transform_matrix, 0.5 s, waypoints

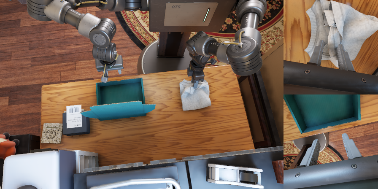R 387 -342 216, -1 0 -100, 13 -99 0, 51. L 379 65 53, 35 5 -94, 93 12 35, 30. Base. Camera 777 -174 1160, -29 -3 -96, -2 100 -3
right matrix: 0.992 0.128 -0.007 0.387 0.128 -0.992 0.002 -0.342 -0.007 -0.003 -1.000 0.216; gripper: 0.051
left matrix: -0.131 0.929 0.347 0.379 0.991 0.122 0.047 0.065 0.001 0.350 -0.937 0.053; gripper: 0.030
base: 0.000 0.000 0.000

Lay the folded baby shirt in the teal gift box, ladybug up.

right matrix: 0.992 0.128 -0.007 0.387 0.128 -0.992 0.002 -0.341 -0.007 -0.002 -1.000 0.216
left matrix: -0.129 0.958 0.255 0.380 0.992 0.125 0.032 0.065 -0.001 0.257 -0.966 0.103; gripper: 0.035
